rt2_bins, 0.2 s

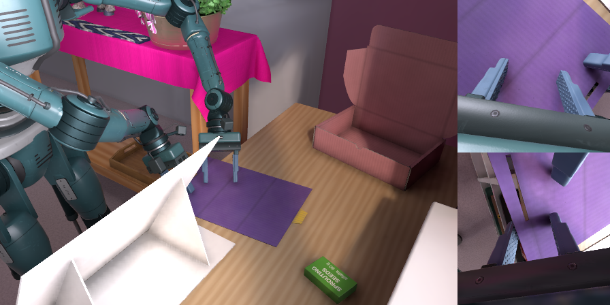R 393 73 1, 50 -10 -86, 84 -19 51, 44. L 480 128 17, 20 -59 -78, -95 -31 -1, 67. Base. Camera 749 -733 674, -23 81 -54, 96 28 0

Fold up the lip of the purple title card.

0 129 128 124 128 128 128 154 128 128 128 128 128 128 98 128 128 128
